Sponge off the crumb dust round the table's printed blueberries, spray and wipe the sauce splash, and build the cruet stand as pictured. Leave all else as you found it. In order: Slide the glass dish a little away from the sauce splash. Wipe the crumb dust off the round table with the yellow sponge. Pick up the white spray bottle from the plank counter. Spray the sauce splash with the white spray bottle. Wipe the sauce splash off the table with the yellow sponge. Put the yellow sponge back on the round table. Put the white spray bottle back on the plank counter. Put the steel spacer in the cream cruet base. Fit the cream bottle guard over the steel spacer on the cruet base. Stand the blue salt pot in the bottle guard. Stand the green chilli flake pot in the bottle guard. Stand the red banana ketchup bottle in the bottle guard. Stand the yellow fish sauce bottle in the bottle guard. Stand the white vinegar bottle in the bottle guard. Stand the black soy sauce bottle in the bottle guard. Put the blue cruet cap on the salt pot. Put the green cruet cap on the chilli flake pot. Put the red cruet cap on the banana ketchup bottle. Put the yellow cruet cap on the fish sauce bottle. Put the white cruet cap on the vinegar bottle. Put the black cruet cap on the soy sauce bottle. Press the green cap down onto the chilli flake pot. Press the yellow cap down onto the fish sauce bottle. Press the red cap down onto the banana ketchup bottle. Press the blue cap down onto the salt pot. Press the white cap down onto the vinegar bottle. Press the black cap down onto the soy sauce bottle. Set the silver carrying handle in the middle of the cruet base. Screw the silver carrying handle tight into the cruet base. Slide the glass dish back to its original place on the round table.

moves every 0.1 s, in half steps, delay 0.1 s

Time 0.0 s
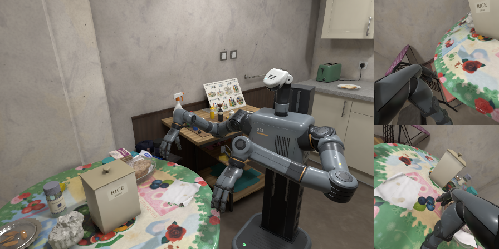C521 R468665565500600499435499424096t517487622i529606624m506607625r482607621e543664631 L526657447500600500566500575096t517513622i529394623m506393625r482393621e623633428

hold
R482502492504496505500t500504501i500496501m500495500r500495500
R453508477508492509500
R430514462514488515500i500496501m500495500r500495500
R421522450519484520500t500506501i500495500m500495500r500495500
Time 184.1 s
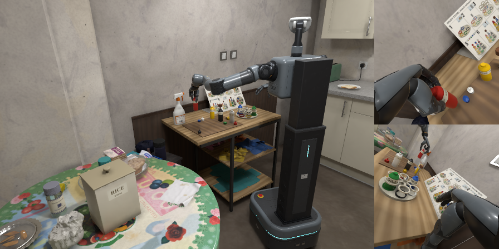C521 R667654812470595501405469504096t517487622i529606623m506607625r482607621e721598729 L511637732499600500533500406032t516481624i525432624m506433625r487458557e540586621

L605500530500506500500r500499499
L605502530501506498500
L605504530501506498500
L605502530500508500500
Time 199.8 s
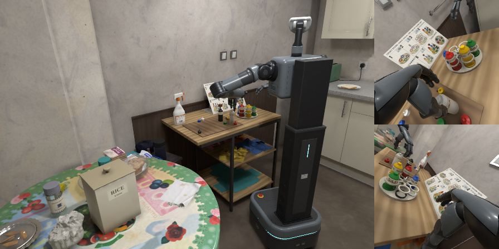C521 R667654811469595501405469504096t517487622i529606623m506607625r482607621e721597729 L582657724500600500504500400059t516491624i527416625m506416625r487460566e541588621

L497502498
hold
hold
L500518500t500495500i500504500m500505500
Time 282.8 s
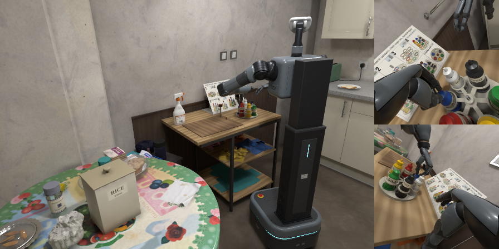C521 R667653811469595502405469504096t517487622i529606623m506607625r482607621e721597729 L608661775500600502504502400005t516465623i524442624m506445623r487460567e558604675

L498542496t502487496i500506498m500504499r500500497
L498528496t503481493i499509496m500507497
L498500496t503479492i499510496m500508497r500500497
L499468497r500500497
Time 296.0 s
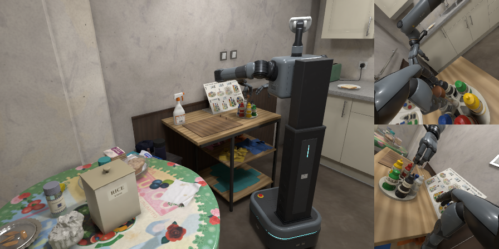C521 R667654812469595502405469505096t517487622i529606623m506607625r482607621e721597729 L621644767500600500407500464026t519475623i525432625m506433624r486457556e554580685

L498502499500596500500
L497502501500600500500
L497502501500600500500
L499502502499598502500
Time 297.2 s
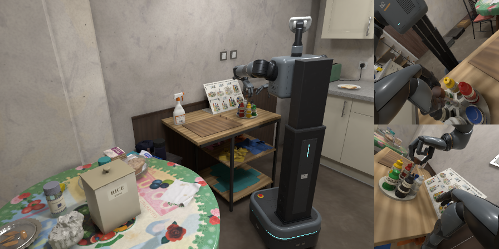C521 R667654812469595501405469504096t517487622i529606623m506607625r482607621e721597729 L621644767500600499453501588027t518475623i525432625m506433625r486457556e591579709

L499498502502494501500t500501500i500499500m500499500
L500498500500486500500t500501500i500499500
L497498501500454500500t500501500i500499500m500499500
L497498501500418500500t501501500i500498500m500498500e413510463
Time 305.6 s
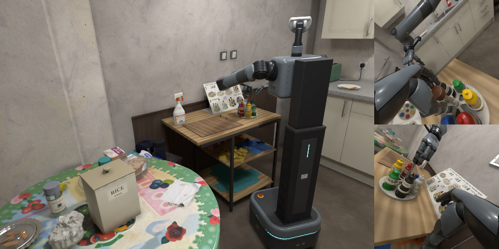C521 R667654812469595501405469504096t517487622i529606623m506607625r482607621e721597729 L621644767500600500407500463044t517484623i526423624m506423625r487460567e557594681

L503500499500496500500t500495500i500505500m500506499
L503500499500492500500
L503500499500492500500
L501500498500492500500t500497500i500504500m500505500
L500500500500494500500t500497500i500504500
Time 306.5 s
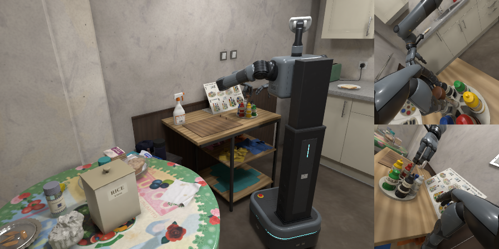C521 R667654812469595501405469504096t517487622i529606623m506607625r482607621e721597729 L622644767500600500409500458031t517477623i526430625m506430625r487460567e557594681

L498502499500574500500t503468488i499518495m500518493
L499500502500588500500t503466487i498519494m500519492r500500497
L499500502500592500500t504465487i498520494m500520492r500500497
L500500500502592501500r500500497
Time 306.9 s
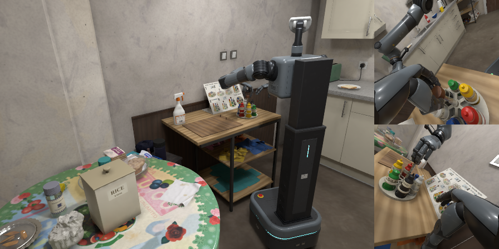C521 R667654812470595501405469505096t517487622i529606623m506607625r482607621e721597729 L621644767500600500402500519026t517474623i526431624m506431624r487460563e567591693

L499500502502592501500t504466486r500500497
L501502503499592502500t504465486r500500497
L501502503499586502500
L500500500502552501500r500499497
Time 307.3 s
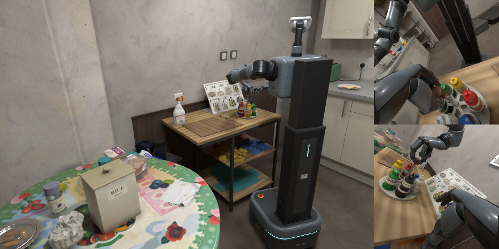C521 R667654812470595501405470504096t517487622i529606623m506607625r482607621e721597729 L621644767500600499429500570026t517474623i525432624m506432624r487460560e585586705

L500500500502520501500
hold
Lr500499499
Lt502473491i499515496m500515495
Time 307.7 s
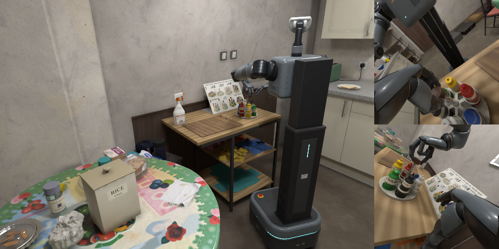C521 R667654812470595501405469504096t517487622i529606623m506607625r482607621e721597729 L621644767500600500441500581026t517474623i525432624m506432624r487459557e587585706

L500500500500498500500t501490498i500505499m500505499
L500498500t500501500i500499500m500499500r500501501
L500498500500496500500t500501500i500499500
L500500500500486500500t500501500i500498500m500498500
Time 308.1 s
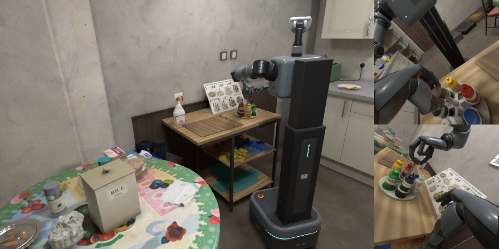C521 R667654812469595501405469504096t517487622i529606623m506607625r482607621e721597729 L621643767500600500440500580030t517477624i526430625m506430625r487459558e587585706

L500500500500452500500t500502500i500498500m500498500e450510475
L499500497500416500500t500506500i500495500m500495500r500500501
L498500496500396500500t500508500i501493500m500494500r500501505
L498498496501392498500t500505500i500495500r500501506
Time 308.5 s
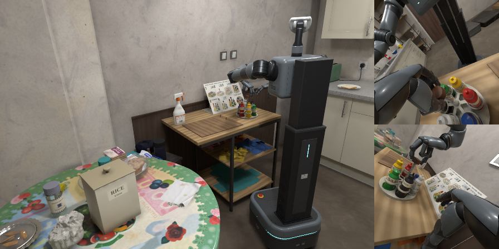C521 R667654812469595501405469505096t517487622i529606623m506607625r482607621e721597729 L621644767499600500408499539040t517482624i526425625m506425625r487459559e572590697

L499498497501392498500i500499500r500501506
L503500499499392497500r500500504e427514423
L503500499499394497500t500499500i500501500r500500503
L504500498501396498500e461524436
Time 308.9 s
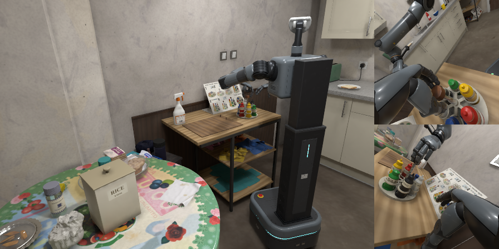C521 R667654812469595501405469504096t517487622i529606623m506607625r482607621e721597729 L621644767499600499408499462044t517484624i526423625m506423625r487460566e557593682

L504500498501398498500e486550444
L504498500503398499500
L503500502503396499500
L503500502503394499500
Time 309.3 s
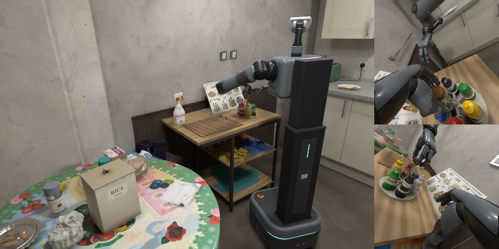C521 R666654812469595501405469504096t517487622i529606623m506607625r482607621e721597729 L621644767500600499451499413043t517483624i526423625m506423625r487460566e557603674

L503500502500394500500
L503500502500392500500
L502500501501390503500e574536540
L502500501501394503500e576520548
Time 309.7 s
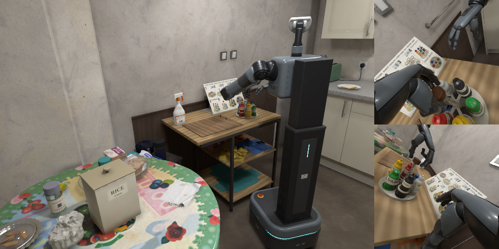C521 R667654812470595501405469504096t517487622i529606623m506607625r482607621e721597729 L622644767501600499527499404043t517483624i526423625m506423625r487460566e570613678

L502498501501428503500
L500498500501470503500
L498500499
hold
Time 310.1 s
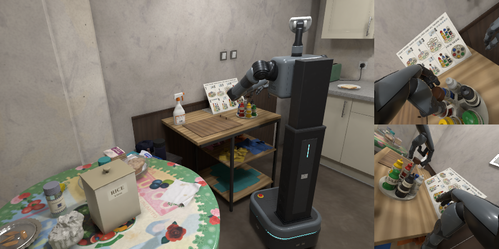C521 R667654812469595501405469505096t517487622i529606623m506607625r482607621e721597729 L622644768500600500565500424043t517483624i526423625m506423625r487460566e577614683

L500498500500500500500t500498500i500502500m500503500
L500498500500496500500t500495500i499506500m500506500
L500500500500494500500
L498500499500492500500t500496500i499506500m500506500
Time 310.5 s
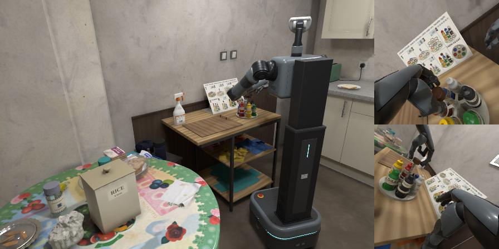C521 R667654812469595501405469504096t517487622i529606623m506607625r482607621e721597729 L622643768500600500566500425037t517480624i526427625m506427625r487460566e578615683

L498500499500492500500t500496500i499506500m500506500
L500500500500494500500t500496500i499506500m500506500
L500500500t500500499i500502500m500501500
L500500500500502500500t501488497i500506498m500506497r500500499
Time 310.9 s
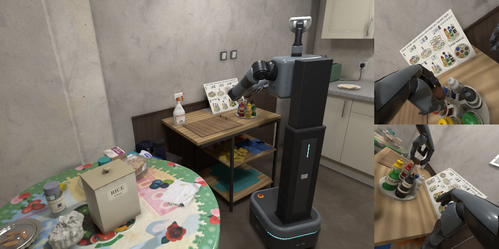C521 R667654812469595501405469504096t517487622i529606623m506607625r482607621e721597729 L622643768500600500569500428030t517478624i525432625m506432626r487460566e579615684

L501500498500510500500t503473492i499513495m500512494r500500497
L501500498500542500500t504461485i498519493m500518491
L499500497500580500500t504463486m500517493r500500497e429478466
L499500497500602500500t504463486i498519494m500518493r500500497
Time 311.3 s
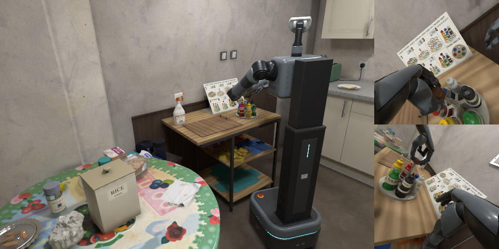C521 R667654812469595501405469504096t517487622i529606623m506607625r482607621e721597729 L622644768500600500552500415026t517476623i525433624m506433624r487460564e571613680

L498500496500606500500r500500497
L497500498500606500500m500518492r500500497
L497500498500606500500
L497500498501606498500i498521493r500499497
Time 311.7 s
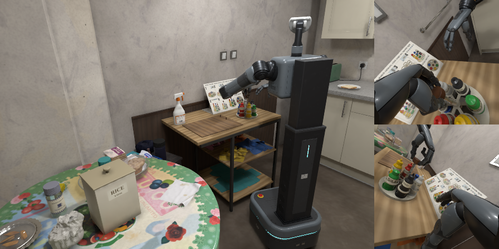C521 R667654812469595501405469504096t517487622i529606623m506607625r482607621e721597729 L622644767499600499477499403026t517475623i525432625m506433625r487460560e557604674

L496500500501604498500
L494500499500602500500
L496500500500600500500m500519492r500499499
L496500500500604500500
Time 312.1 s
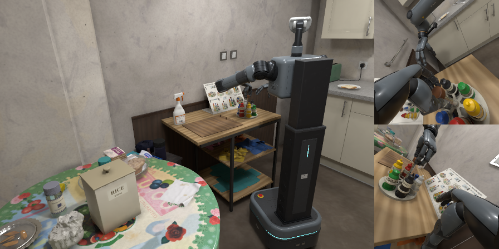C521 R667654812469595501405469505096t517487622i529606623m506607625r482607621e721597729 L622644767499600500416500445026t517475623i525432625m506432625r487459558e556594680

L495500501500608500500
L495500501497608501500r500499499
L496500502499608502500
L496500502499608502500
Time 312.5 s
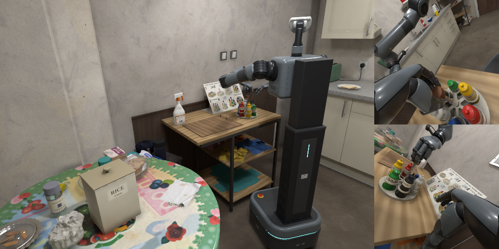C521 R667654812469595502405469505096t517487622i529606623m506607625r482607621e721597729 L621644767500600500402500521026t517475623i525432625m506432625r487458557e569590695

L496500502499606502500
L497500501499580502500
L497500501499538502500
hold
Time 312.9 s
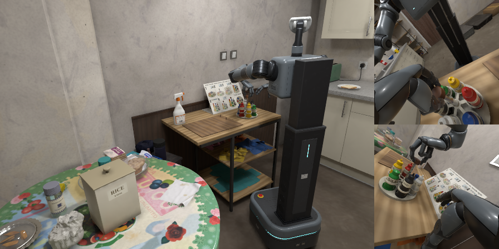C521 R667654812469595501405469504096t517487622i529606623m506607625r482607621e721597729 L621644767500600500434500575026t517475623i525432625m506432625r486457556e584585705

hold
Lt504466487i498520493m500518492
L497498501t502483496i499510498m500509497
L497498501500498500500t500501500i500500501m500501500
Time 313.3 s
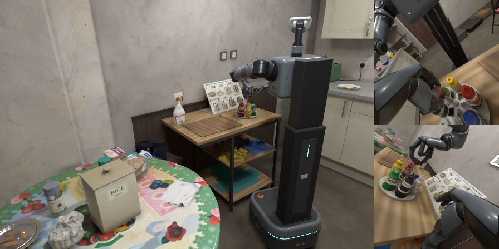C521 R667654812469595501405469504096t517487622i529606623m506607625r482607621e721597729 L621644767500600500436500576026t517475623i525432625m506432625r486457556e585585705

L497498501500494500500i500499500m500499500
L497498501499486502500t500501500i500499500m500499500
L497500501499454502500t500501499i500499499m500499499e455506478
L498500499500418500500t500503499i500498499m500498499
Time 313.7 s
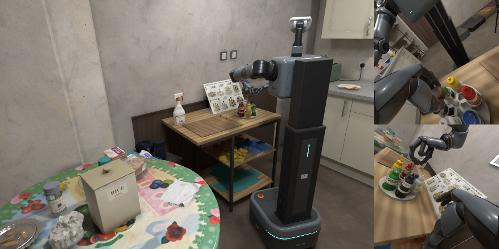C521 R667654812469595501405469504096t517487622i529606623m506607625r482607621e721597729 L621644768500600500424500565032t517477623i526429625m506430625r486457556e580586703

L498500496500400500500t500507500i501493499m500492499r500501504
L498498496501398498500t500506501i501492500r500501505
L499498497499396497500i500495500m500496500r500501505
L501500498499396497500i500499500r500501505
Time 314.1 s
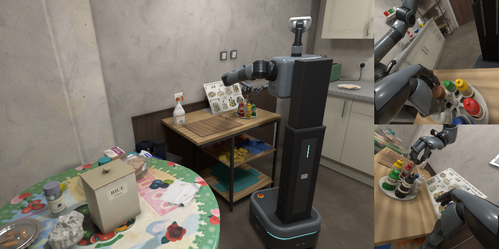C521 R666654812470595501405469504096t517487622i529606623m506607625r482607621e721597729 L620644767499600500400499507044t517483623i526422625m506423624r487458560e562592689

L504500498498398499500i500502500r500501505
L504500498501402498500t500499500r500501504
L503500499501402498500
L503502499501402498500r500500501
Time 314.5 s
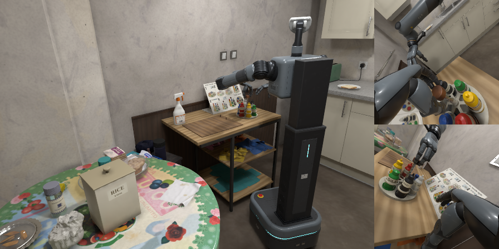C521 R667654812469595501405469504096t517487622i529606623m506607625r482607621e721597729 L621644767499600499428499430044t517483624i526423625m506423624r487460566e554594677

L504500500501402498500
L504500500500398500500
L503500502500396500500
L503500502502396501500
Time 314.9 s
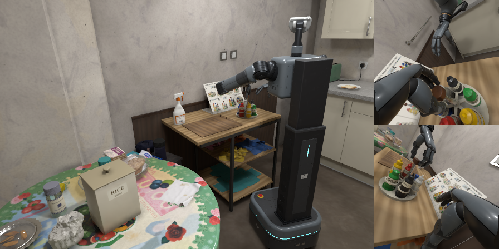C521 R667654812469595501405469504096t517487622i529606623m506607625r482607621e721597729 L621644767500600499485499401044t517483624i526423625m506423624r487460566e559604676

L502500501502396501500
L502500501499400502500
L502500501499430502500
L502498501501470503500
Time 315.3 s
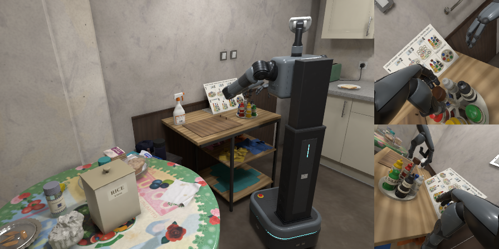C521 R667654812470595501405469504096t517487622i529606623m506607625r482607621e721597729 L622644768501600500553499415043t517483624i526423625m506423624r487460566e573612682

hold
hold
hold
hold
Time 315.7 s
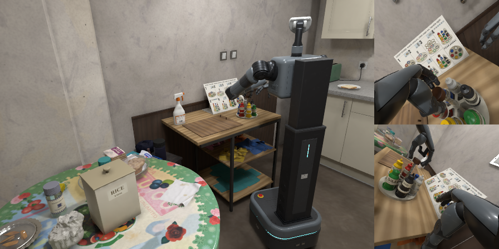C521 R667654812470595501405470504096t517487622i529606623m506607625r482607621e721597729 L622643768500600500559500419043t517483624i526423625m506423624r487460566e574612683

L502502501500496500500t500496500i500504500m500504500
L502502501500492500500t500495500i500505500m500505500
L501502498500492500500t500495500i500505500m500505500
L501500498500492500500t500496500i500505500m500505500e501496505
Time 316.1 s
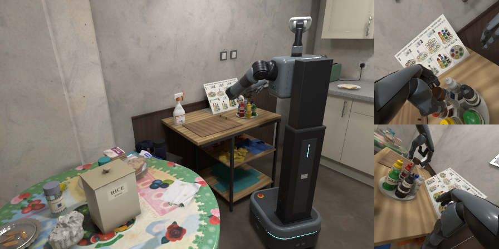C521 R667654812469595501405469504096t517487622i529606623m506607625r482607621e721597729 L622644768500600500562500421036t517480624i526427625m506427624r487460566e575613683

Lt500496500i500505500m500505500
L499500502500498500500t500496500i500505500m500505500
L500500500500502500500t500499500i500501500m500501500
L501500498500512500500t501485497i500506499m500506498r500500499
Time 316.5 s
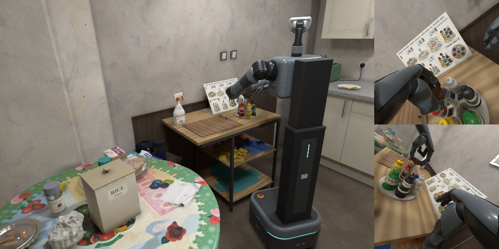C521 R667654812469595501405469504096t517487622i529606623m506607625r482607621e721597729 L622644768500600500564500423030t517478624i526431625m506431625r487460566e575612684

L501502498500550500500t503471490i499513496m500512495r500500497
L498500499500586500500t504462484i498519493m500518492
L497500498500604500500t504464485r500500497
L497500498500608500500t504463485i498520493m500519492r500500497e428452465
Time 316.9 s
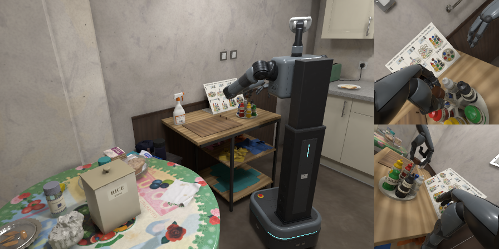C521 R667654812469595501405469504096t517487622i529606623m506607625r482607621e721597729 L622644767500600499515499401026t517474623i525432624m506431624r487460563e563608677

L497500501501606498500
L497500501501608498500r500500497
L496500500501602498500
L495500501500598500500r500499497
